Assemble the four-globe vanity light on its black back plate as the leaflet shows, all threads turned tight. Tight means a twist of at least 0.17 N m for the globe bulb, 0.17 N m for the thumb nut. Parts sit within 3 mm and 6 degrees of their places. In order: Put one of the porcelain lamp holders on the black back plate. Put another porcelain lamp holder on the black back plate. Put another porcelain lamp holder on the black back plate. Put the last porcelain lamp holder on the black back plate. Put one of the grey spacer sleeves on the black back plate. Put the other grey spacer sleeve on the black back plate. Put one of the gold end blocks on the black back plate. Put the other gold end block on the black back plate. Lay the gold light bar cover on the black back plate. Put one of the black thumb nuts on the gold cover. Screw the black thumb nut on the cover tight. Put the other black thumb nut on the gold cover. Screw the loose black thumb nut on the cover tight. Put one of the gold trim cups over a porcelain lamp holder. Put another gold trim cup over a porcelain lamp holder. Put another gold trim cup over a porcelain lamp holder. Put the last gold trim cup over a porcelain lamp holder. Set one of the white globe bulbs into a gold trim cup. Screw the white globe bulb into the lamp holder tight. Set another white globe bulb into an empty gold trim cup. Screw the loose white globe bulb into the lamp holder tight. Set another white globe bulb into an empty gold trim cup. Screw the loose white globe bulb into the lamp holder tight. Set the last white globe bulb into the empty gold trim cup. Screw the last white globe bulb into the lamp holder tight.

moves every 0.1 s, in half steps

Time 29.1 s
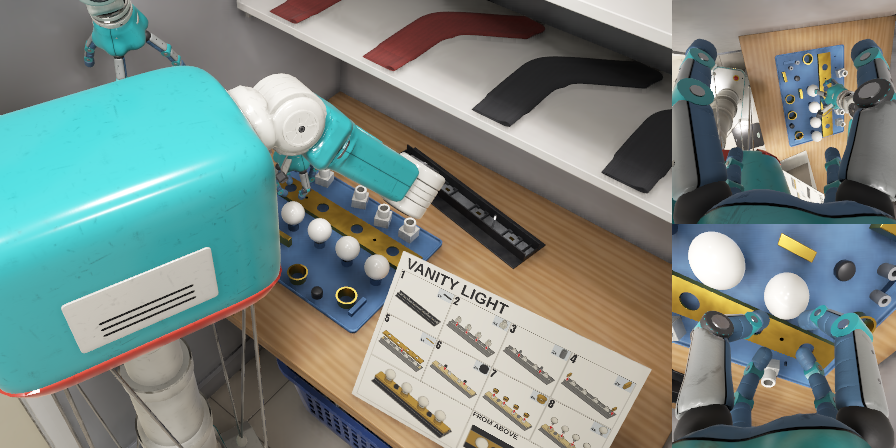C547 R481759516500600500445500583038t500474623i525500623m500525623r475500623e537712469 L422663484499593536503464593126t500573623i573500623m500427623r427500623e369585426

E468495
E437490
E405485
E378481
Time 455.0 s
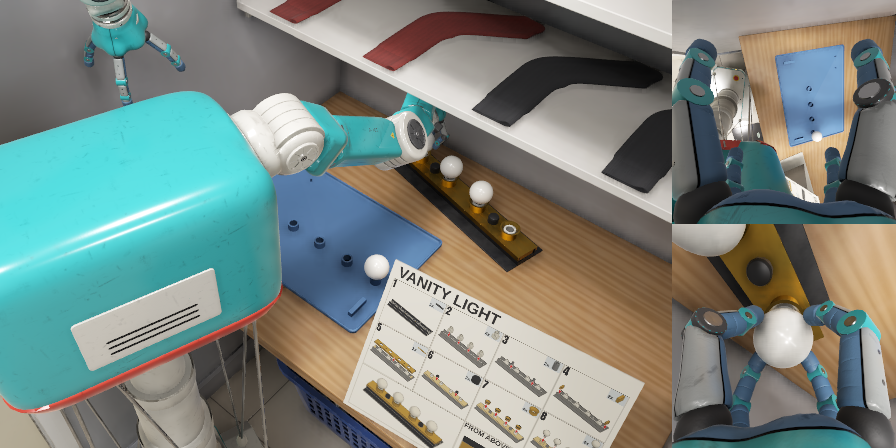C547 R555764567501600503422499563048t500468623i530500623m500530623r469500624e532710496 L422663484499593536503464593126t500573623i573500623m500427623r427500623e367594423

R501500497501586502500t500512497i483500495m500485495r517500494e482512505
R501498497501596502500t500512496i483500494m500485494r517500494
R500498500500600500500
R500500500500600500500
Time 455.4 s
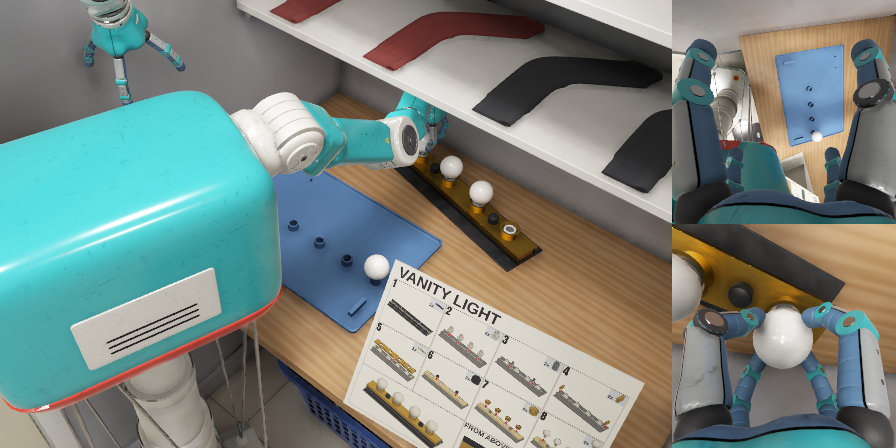C547 R555764567501600502480498598045t500470623i529500623m500529622r470500623e528712497 L422663484499593536503464593126t500573623i573500623m500427623r427500623e367593423

R499500498503600501500
R501500497503600501500
R501500497500600500500
R499500498500600500500
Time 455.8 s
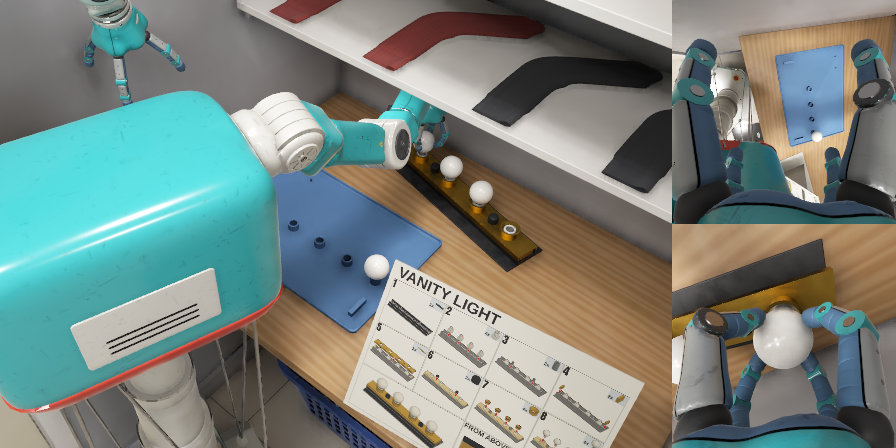C547 R556764567500600503552498585045t500471622i529500623m500529622r470500623e525714499 L422663484499593536503464593126t500573623i573500623m500427623r427500623e367593423

R499500498500600500500
R501500497501600502500
R501500497503600501500
R499500498502600499500
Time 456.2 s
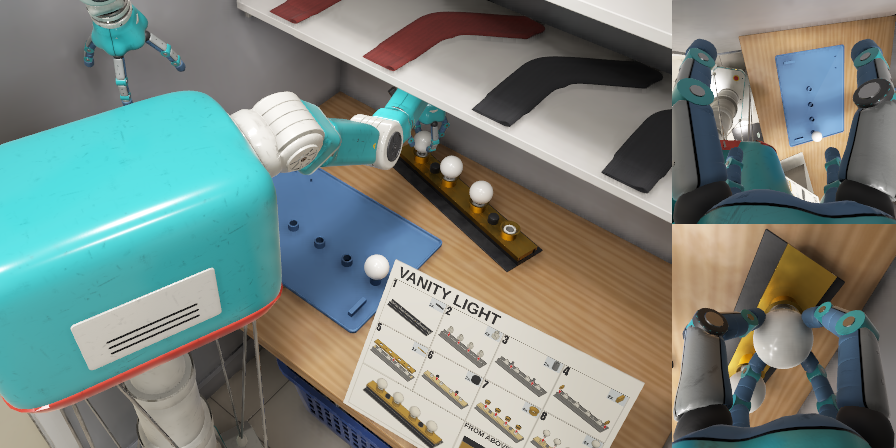C547 R556764567500600503597499526045t500471622i529500623m500529622r470500623e521715501 L422663484499593536503464593126t500573623i573500623m500427623r427500623e367593423

R499500498500600500500
R499500498500598500500
R499500498500598500500
R499500498500598500500
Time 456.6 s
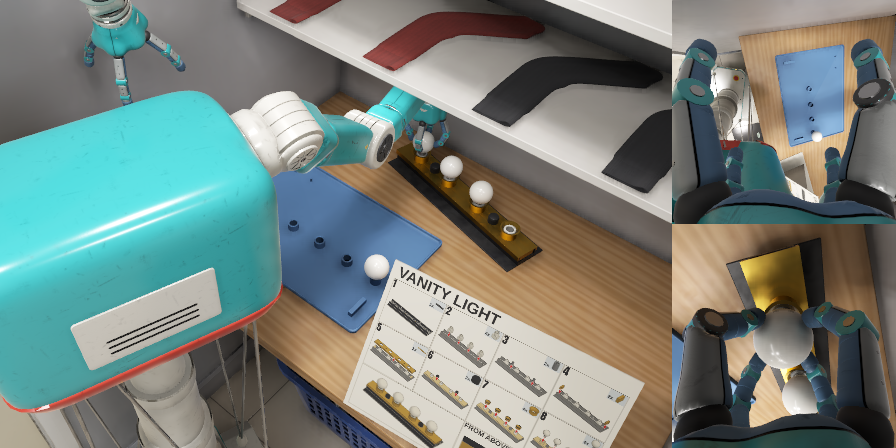C547 R556764567500600502588501453045t500471622i529500623m500529622r471500623e517715504 L422663484499593536503464593126t500573623i573500623m500427623r427500623e367593423

R499500498500592500500
R497498499500558500500
R497498499500522500500
hold
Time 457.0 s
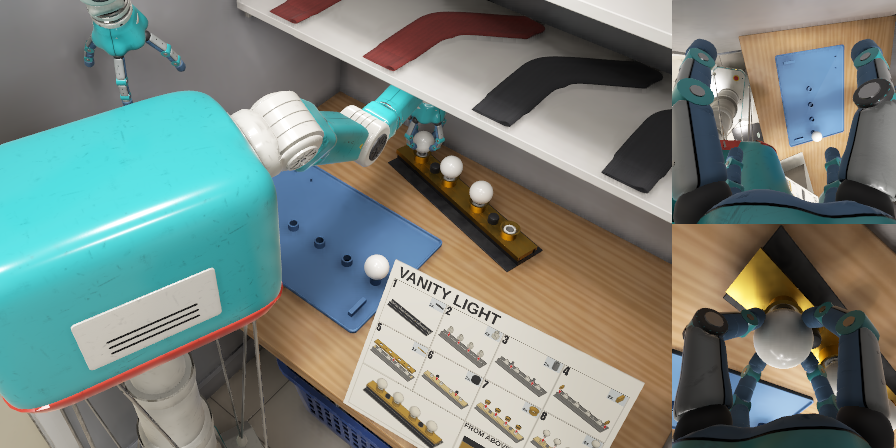C547 R556764567500600502559502419045t500471622i529500623m500529622r471500623e515715505 L423663484499593536503464593126t500573623i573500623m500427623r427500623e367593423

hold
R500498500500496500500t500508497i488499496m500489496r512499496
R502498499500490500500t500503499i496500499m500496499r504500499
R502498499500472500500t500499500i501500500m500501500r499500500
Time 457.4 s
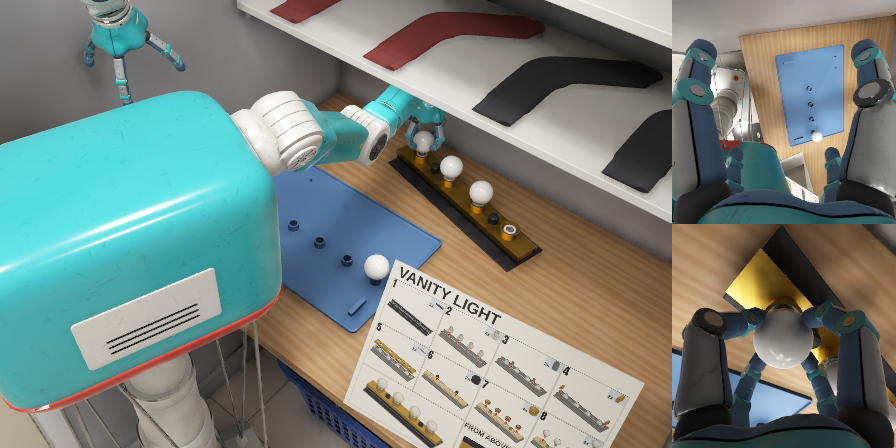C547 R556764567500600502561502421046t500470622i529500623m500529622r470500623e515715505 L422663484499593536503464593126t500573623i573500623m500427623r427500623e367593423

R500498500500452500500t500498500i502500500m500502500r498500500
R502498499500430500500t500498500i502500500m500502500r498500500
R502498499500410500500
R502498499500402500500t500499500m500501500
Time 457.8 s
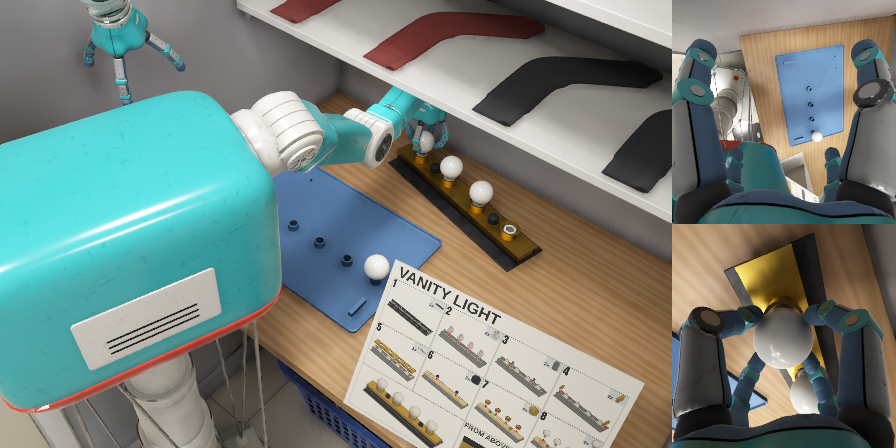C547 R556764567500600502592501460050t500468622i532500623m500531623r468500623e518715503 L422663484499593536503464593126t500573623i573500623m500427623r427500623e367593423

R501498497500402500500
R499498498500402500500
R502498499500400500500t500501500
R502496499500402500500
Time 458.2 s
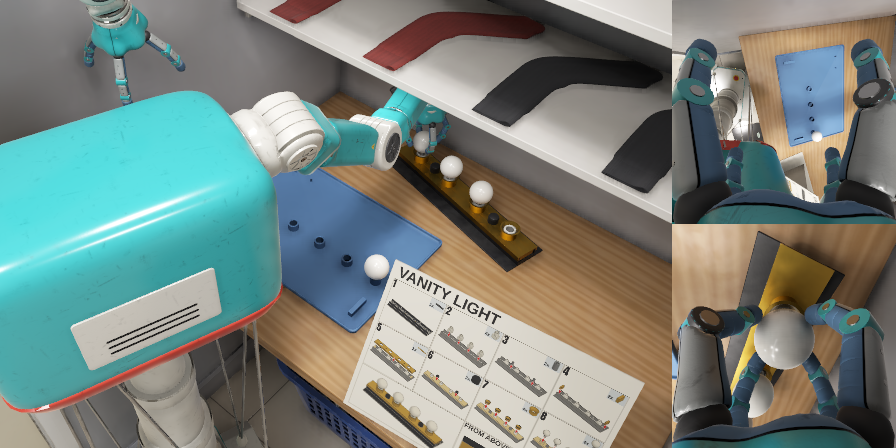C547 R556765567500600503594499534051t500467622i532500623m500532623r468500623e522715501 L422663484499593536503464593126t500573623i573500623m500427623r427500623e367593423

R500498500500402500500
R500498500499400498500
R502496499497400499500
R502496499498400501500
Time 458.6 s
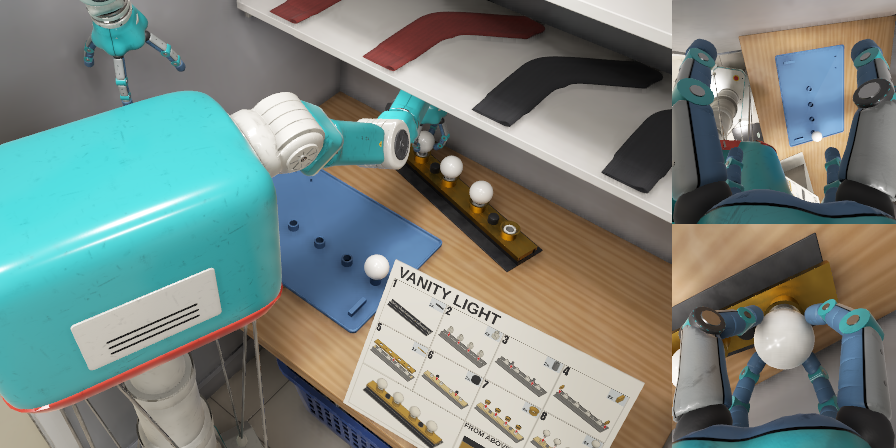C547 R556765567501600502546498589051t500468622i532500623m500532623r468500623e526714499 L422663484499593536503464593126t500573623i573500623m500427623r427500623e367593423

R502498499500400500500
R499498498500402500500
R500498500500402500500
R500498500500400500500
